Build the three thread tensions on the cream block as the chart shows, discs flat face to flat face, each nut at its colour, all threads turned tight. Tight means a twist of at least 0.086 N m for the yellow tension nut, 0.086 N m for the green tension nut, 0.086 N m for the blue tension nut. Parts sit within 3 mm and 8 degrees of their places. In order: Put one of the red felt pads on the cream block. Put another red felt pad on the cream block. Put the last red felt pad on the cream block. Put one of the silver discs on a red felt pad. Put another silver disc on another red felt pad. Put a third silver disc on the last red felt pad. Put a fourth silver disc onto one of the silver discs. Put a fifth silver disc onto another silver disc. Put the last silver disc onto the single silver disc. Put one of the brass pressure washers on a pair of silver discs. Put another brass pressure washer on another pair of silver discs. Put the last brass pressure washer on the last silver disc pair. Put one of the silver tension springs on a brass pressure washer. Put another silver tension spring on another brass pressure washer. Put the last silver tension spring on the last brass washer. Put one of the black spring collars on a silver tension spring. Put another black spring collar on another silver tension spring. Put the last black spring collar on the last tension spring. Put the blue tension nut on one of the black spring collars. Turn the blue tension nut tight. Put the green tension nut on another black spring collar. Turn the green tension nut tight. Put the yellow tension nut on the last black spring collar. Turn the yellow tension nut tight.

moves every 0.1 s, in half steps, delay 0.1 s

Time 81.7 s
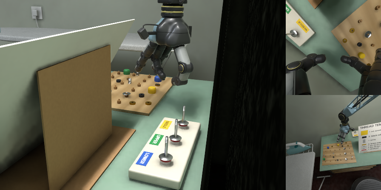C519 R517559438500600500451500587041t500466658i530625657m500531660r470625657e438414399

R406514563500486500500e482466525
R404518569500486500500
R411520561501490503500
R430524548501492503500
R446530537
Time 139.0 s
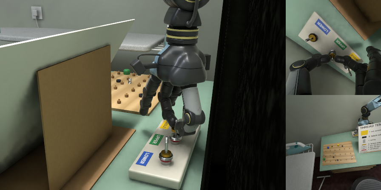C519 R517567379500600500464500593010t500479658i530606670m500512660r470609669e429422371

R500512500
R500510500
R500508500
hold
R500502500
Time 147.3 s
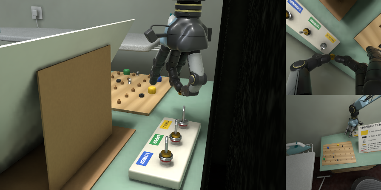C519 R524556405499600500464499593009t500480659i530606670m500513661r470605671e434417385

R500510461
R501514478
R500510491
R499504497498500499500
hold
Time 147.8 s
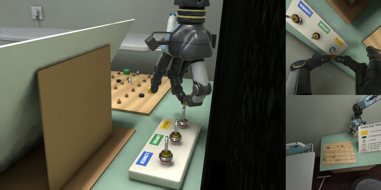C519 R524559398500600501465499593009t500480659i530606670m500513661r470605671e433419380

hold
R500502500
R500504500
R500506500
R500506500
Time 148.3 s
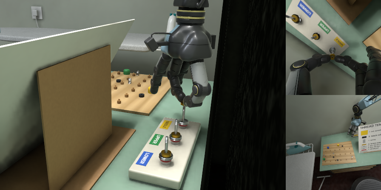C519 R524559398500600500464500593009t500480659i530606670m500513661r470605671e434419380

R500504500
R500504500
hold
R500504500
R500504500
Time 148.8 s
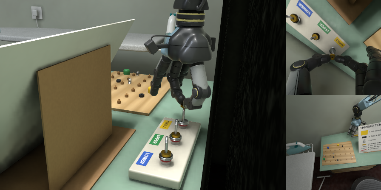C519 R524560398500600500464500593009t500480658i530606670m500513661r470605671e434420380

R500506500
R500506500
R500508500
R500510500
R500512500
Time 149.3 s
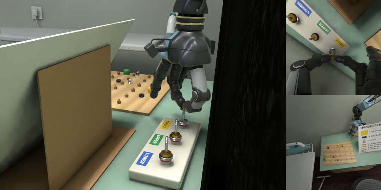C519 R524562398500600500464500593009t500480658i530606670m500513661r470605671e435421380

R500512500
R500512500
R500512500
R500512500
R500510500
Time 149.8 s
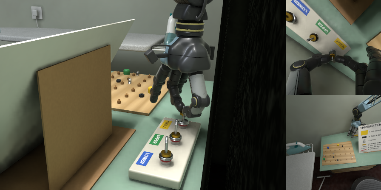C519 R524566398500600500464500593009t500480658i530606670m500513661r470605671e436422380

R500510500
R500512500
R500512500
R500510500
R500506500
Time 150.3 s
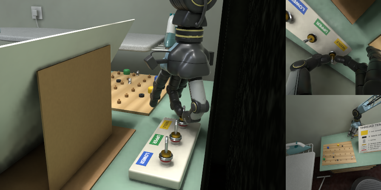C519 R524569398500600500464500593009t500480658i530606670m500513661r470605671e437424380

R500504500
hold
hold
hold
Rt500501499m500497498
R500498500t500501500m500499500
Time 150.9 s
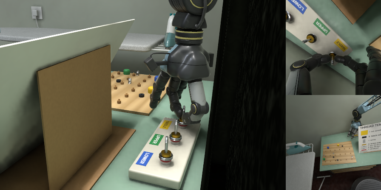C519 R524569398500600500464500593009t500480658i530606670m500513661r470605671e437425380

Rt500499500m500501500
R500494500
R500482500t500498500m500502500
R500466500t500496500i500508495m500506500r500509494
R500450504t500494499i500513492m500509499r500514490
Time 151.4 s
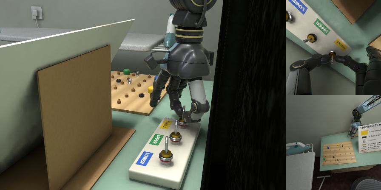C519 R524568398500600500464500593011t500479659i530606670m500514661r470605671e437424380

R501444513t500491499i500513491m500511499r500514489
R503450537i500510492m500509500r500510492
R505462562500502500500t500496500r500507495
R506482590499512502500t500499500r500504497
R506496608499524502500m500501500
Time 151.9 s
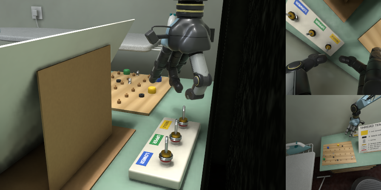C519 R524555405500600500465500594033t500470657i530619662m500526660r470623659e434416384

R503506620500534500500i500505496
R495508618500538500500r500501499
R479508605500538500500i500505496
R463508587501536498500
R441510563501536498500
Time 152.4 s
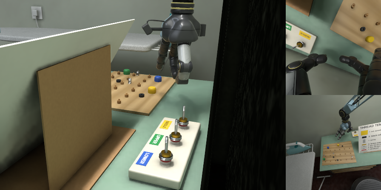C519 R523556434500600499494501600034t500470658i530624658m500527660r470625657e439413404

R422510546502538501500
R401512535502542501500i500502498
R385512527500546500500
R376512521500546500500
R376512517502544501500
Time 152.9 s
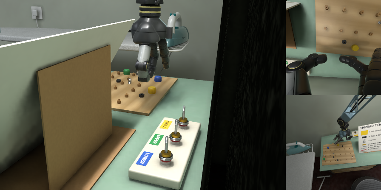C519 R501559446500600500532500595034t500470658i530623659m500527660r470625657e432401417

R378514513501538503500
R381514512499532502500
R389516512499520502500
R404518509499510502500
R424524508
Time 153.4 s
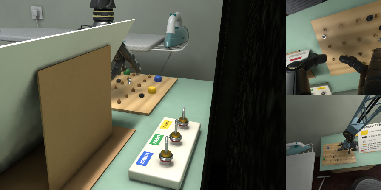C519 R469563450501600500561500580034t500470658i530623659m500527660r470625657e422390428

R445528506
R468528503
R484524502
hold
R498504499
